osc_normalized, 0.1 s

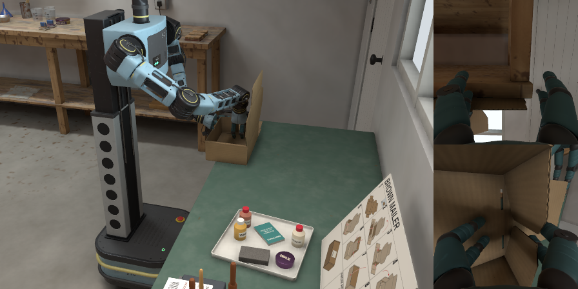R 432 140 792, -5 41 -91, 0 91 41, 69, tips 18 -39 130, 19 46 131, -19 46 131, -19 -36 130. L 353 288 727, 97 -1 -24, 1 100 0, 112, tips 19 67 131, 19 -66 131, -19 -66 131, -19 66 131. Base. Camera 767 -1583 1619, -22 86 -46, 97 25 1

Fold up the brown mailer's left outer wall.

[0.002, -0.007, 0.000, 0.011, 0.002, -0.012, 0.25, 0.000, 0.039, -0.008, 0.000, -0.065, -0.013, 0.000, -0.069, -0.013, 0.000, 0.060, -0.016, 0.000, -0.002, 0.001, 0.000, 0.000, 0.000, -1.00, 0.000, 0.000, 0.000, 0.000, 0.000, 0.000, 0.000, 0.000, 0.000, 0.000, 0.000, 0.000, 0.000, 0.000, 0.000]
